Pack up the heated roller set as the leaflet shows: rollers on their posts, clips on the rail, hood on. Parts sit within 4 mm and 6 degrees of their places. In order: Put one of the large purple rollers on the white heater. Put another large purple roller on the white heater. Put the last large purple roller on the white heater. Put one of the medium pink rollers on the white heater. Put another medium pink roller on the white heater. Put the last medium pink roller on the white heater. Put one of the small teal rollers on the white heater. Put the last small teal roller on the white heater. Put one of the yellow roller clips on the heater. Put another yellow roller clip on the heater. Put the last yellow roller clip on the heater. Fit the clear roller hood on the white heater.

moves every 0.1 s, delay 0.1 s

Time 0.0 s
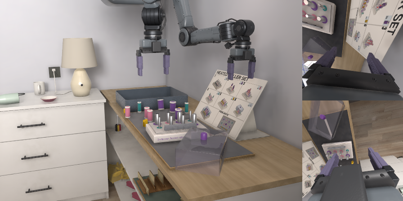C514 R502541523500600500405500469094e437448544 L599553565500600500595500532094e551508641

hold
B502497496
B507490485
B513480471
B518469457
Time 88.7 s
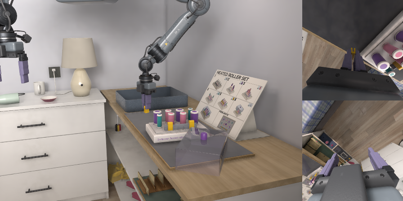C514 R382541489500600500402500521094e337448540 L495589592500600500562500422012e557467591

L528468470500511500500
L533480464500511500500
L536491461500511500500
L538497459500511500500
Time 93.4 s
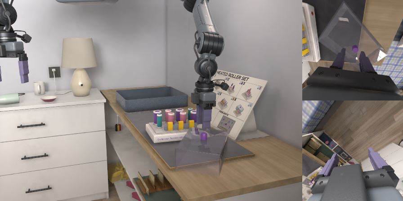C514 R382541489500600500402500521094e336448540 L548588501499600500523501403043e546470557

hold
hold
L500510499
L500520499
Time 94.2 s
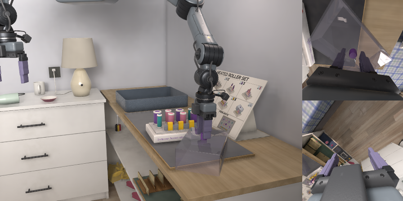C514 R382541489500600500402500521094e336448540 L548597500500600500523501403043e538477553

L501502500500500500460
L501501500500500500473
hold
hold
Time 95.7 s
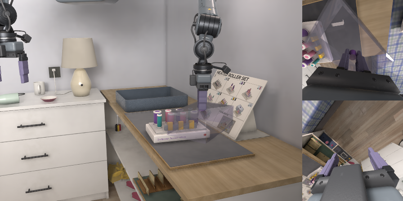C514 R382541488500600500402500521094e336448540 L546568509500600499489499401023e558451565

L484493548501516500500
L484497548500516501500
L485498548500516501500
L486499548501515500500
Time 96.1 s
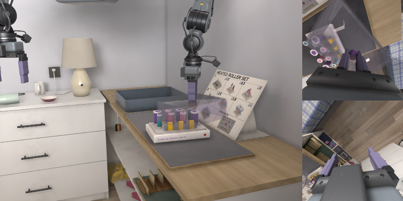C514 R382541489500600500402500521094e336448540 L540566528500600499468499405023e562440569

L485499548501515500500
L485499548500516500500
L485500548500516500500
L485501547501515500500
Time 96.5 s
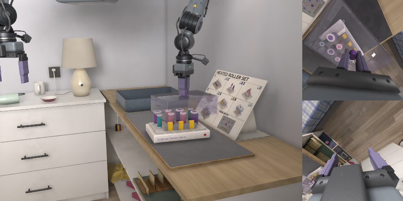C514 R382541489500600500402500521094e336448540 L533566552500600499443500418023e564430572

L487503539501512501500
L491505529500509501500
L496503516500505500500
hold
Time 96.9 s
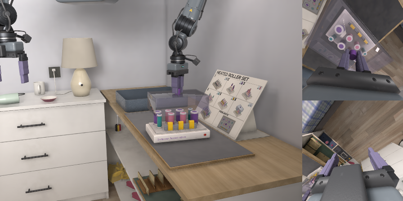C514 R382541489500600500402500521094e336448540 L529568565500600500432500426023e564430572

L500499500
hold
L500501500
L500510500500501500500
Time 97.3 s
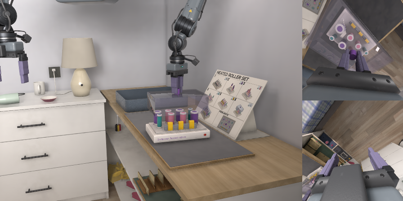C514 R382541489500600500402500521094e336448540 L529568565500600500432500427023e564431573

L500520500
L500527500
L500528500
L500524500
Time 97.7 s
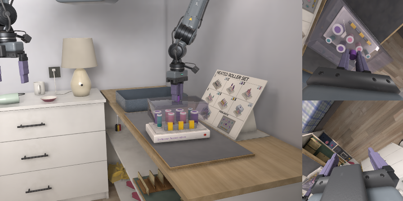C514 R382541489500600500402500521094e336448540 L529580565500600500431500427023e563442574

L500519500
L501514500
L500510500
L500506500
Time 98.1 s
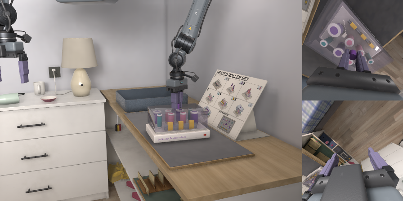C514 R382541489500600500402500521094e336448540 L529587565500600500431500427023e562449576

L500505500500500500521
L501503499
hold
hold
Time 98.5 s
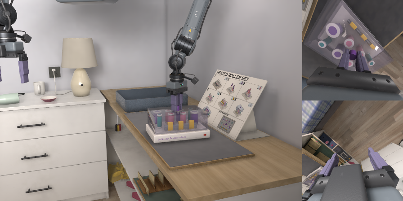C514 R382541489500600500402500521094e336448540 L529588565500600500431500427031e562450576

hold
hold
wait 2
L500489501500500500540
L499478501500500500540
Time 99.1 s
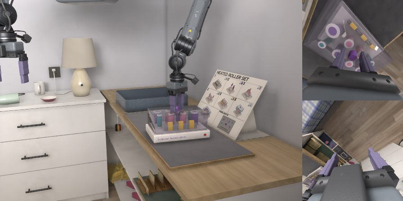C514 R382541489500600500402500521094e336448540 L529588565500600500431500427044e562450576

L497468502500500500540
L490463505500500500540
L479468510500500500540
L470478513500500500540
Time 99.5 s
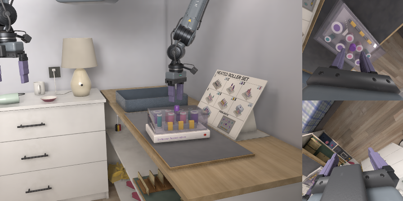C514 R382541489500600500402500521094e336448540 L526574567500600500431500427059e564437574

L472488513500500500527
L481493509
L491497504
L497499501
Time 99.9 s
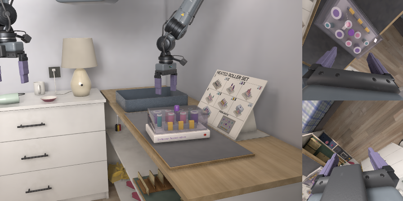C514 R382541489500600500402500521094e336448540 L516568572500600500431500427093e564438574

hold
hold
hold
hold
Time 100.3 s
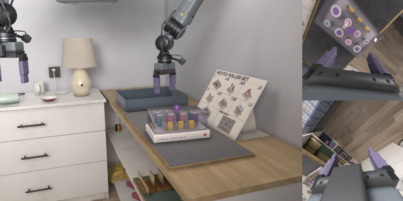C514 R382541489500600500402500521094e336448540 L515568572500600500431500427093e564438574

hold
hold
hold
hold
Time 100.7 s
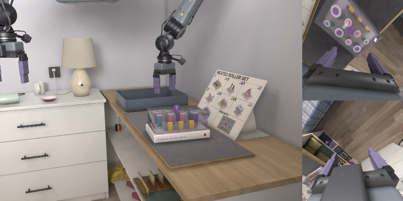C514 R382541489500600500402500521094e336448540 L515568572500600500431500427093e564438574

done
